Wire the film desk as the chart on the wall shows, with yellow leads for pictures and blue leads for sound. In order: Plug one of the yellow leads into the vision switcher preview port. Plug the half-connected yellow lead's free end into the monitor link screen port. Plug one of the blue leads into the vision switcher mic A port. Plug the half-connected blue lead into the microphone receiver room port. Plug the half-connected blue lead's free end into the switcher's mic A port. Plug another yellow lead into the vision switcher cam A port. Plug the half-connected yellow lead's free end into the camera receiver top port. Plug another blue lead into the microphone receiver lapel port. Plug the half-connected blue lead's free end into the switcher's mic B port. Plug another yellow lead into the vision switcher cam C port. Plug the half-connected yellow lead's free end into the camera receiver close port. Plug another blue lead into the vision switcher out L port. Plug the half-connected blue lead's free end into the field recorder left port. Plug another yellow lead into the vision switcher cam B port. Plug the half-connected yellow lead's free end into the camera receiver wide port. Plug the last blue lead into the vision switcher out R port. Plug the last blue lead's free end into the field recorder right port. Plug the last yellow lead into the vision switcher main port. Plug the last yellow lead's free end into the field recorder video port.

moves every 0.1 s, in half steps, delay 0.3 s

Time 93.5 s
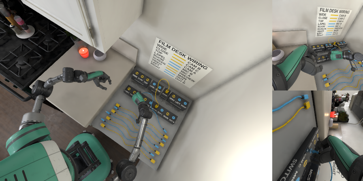C568 R526742336539568562415501553000t516537624i516557625m507545562r490544556l478542551e503716217 L470689333556575464446500416015t515474624i515432625m506457574r490460566l478461560e367712332

R506520501
hold
R508520501
hold
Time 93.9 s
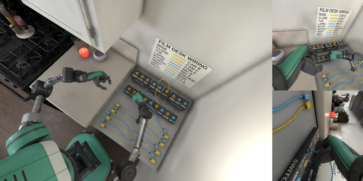C568 R526742336539568562415500553000t516537623i516558625m507545562r490544556l478542551e502716218 L470689333556575464446500416015t515474624i515432625m506457574r490460566l478461560e367712332

hold
R506514501
R504510500t504521491i504477490
R502506500t501507498i501492498
R500500500t499500500i499500500
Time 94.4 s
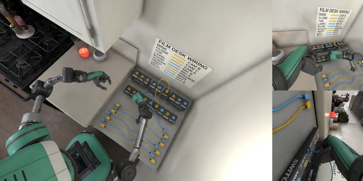C568 R526742336539568562415500553000t516537623i516558625m507545562r490544556l478542551e502717218 L470689333556575464446500416015t515474624i515432625m506457574r490460566l478461560e367712332

R500494500500500500500t500499500i499501500
R500488502t500499499i500501499
R498480502502500498500t500498499i500501499
R496478502t500498500
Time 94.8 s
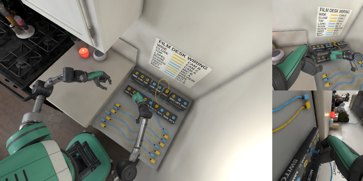C568 R526742336539569561415501553002t516536624i516560626m507545562r490544556l478542551e503716217 L471689333556575464446500416015t515474624i515432625m506457574r490460566l478461560e367712332

R496480502i500501500
R496484502502498498500t500498500m500500502r500499502l500499501
Rt500498501m500499507r500496504l501497503
R500498500500500500500t499498501m500499504r500499504l500499504
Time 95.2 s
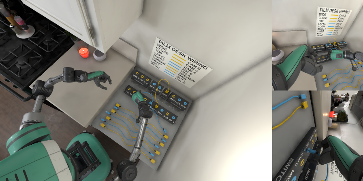C568 R526738336540568562415501553005t516534623i516561625m507545562r490544556l478542551e503715217 L471689333556575464446500416015t515474624i515432625m506457574r490460566l478461560e368712332

Ri499501501m499499506r500498504l500499503
R500498500m499501504r500499506l500501504
Rm500501504r500499505l501499504
Rm500500502
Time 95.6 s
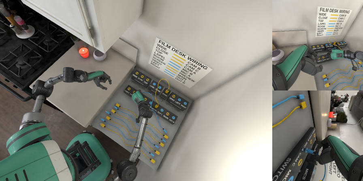C568 R525737336540567563415501553007t516531624i516562625m507544567r490541560l478540554e503714218 L471689333556575464446500416015t515474624i515432625m506457574r490460566l478461560e367712332

Rm500500502l500499502
R502502498r500500501l500500501
R504504496500500498500t500503500i501496500m500499502
Rt500505500i501493500m500499502
Rt500505500i501493500
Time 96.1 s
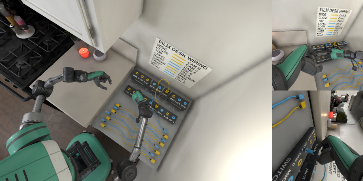C568 R525737336540567562415501553008t515531624i515563626m506544572r490540565l479539559e503714218 L471689333556575464446500416015t515474624i515432625m506457574r490460566l478461560e367712332

R500500500t500505500i501493500
Rt500505500i501493499
Rt500505500i500498499
Rt500502499i500495498
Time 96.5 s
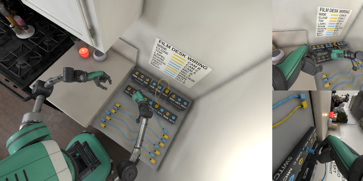C568 R526737336540567563415502553000t515535625i516557626m506543574r490540566l479539559e503715217 L471689333556575464446500416015t515474624i515432625m506457574r490460566l478461560e367712332

Rt501508497i502489497m500500499r500500499
Rt501513495i503483494m500500497r500500497l501500497
Rt501516494i503481493
Rm500500497r500500497
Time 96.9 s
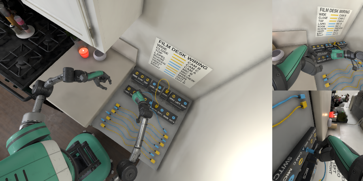C568 R526737336540567563415502553000t515537625i516556626m506543574r490540566l479539559e503715217 L471689333556575464446500416015t515474624i515432625m506457574r490460566l478461560e367712332

Rm500500497r500500497l500500498
Rt501511496i502487495m500500497r500500497l500500498
R498502500t501507498i502491497m500500497r500500497l500501498
R498506502m500500497r500501497l500501498
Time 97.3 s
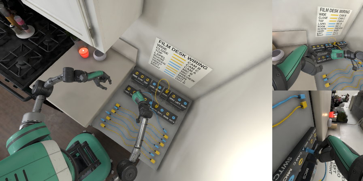C568 R526737336540567563415502553000t515538624i516553626m506544571r490540563l479539557e503715217 L470689333556575464446500416015t515474624i515432625m506457574r490460566l478461560e367712332

R498510500t501508498m500500497l500501498
R500514500t501510497i501489496
R504518498t502512497i502488496m500501498r500501499l500501499
R504522498t502513496i502486495m500501498l500501499
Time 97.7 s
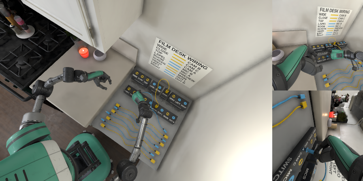C568 R526737336540567563415502553000t515537625i517553626m506544567r490540559l479540554e503715217 L470689333556575464446500416015t515474624i515432625m506457574r490460566l478461560e367712332

R506526499t503514495i503485494m500501498r499501499l500501499
R508530499t503509497i502490497m500500499r499501499
R510532499m500500502r500501501l501499501
R512536499m500499503r500500502l501499502
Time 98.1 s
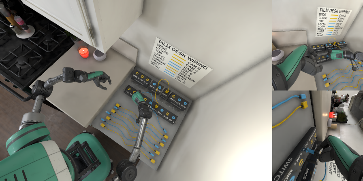C568 R526738336540566563415501553000t513537625i517553626m506544565r490541558l478541552e503716217 L470689333556575464446500416015t515474624i515432625m506457574r490460566l478461560e367712332

R508536501m500499503
R506538501m500500502r500500502l500499502
hold
R512534501
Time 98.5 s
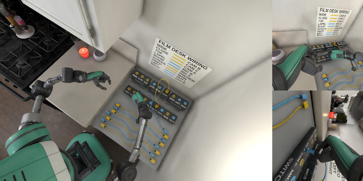C568 R526738336540565564415501552000t513538624i517552626m506544565r490542558l479541553e503716217 L470689333556575464446500416015t515474624i515432625m506457574r490460566l478461560e367712332

hold
hold
hold
R510518501
R506508501
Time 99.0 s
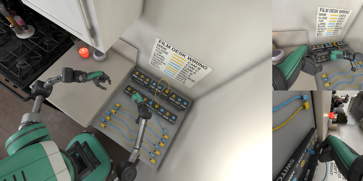C568 R525739336540566564415501552000t514539624i517552626m506544567r490542560l478540555e503717217 L470689333556575464446500416015t515474624i515432625m506457574r490460566l478461560e367712332

R502500500
R500496500
hold
R500500498t500507498i501491497m500500501
R502502500t499502499i500497499m500499502r500499501l501500501
